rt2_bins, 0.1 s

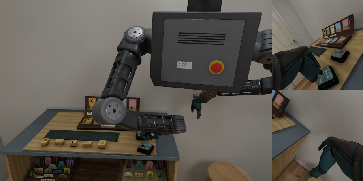R 394 -60 123, -1 0 -100, 94 34 -1, 53, tips 15 0 124, 15 93 125, 6 44 74, -10 40 66. L 94 198 74, 15 30 -94, -19 -92 -33, 0, tips 23 -46 82, 17 -49 125, 6 -43 76, -10 -40 69. Base. Camera -770 50 652, 92 22 -33, 24 -97 2

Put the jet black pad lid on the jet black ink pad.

0 128 128 128 128 128 128 113 128 128 128 128 128 128 128 128 128 128 128 128 128 128 122 128 128 128 255 128 128 128 128 128 128 128 128 128 128 128 128 128 128 128
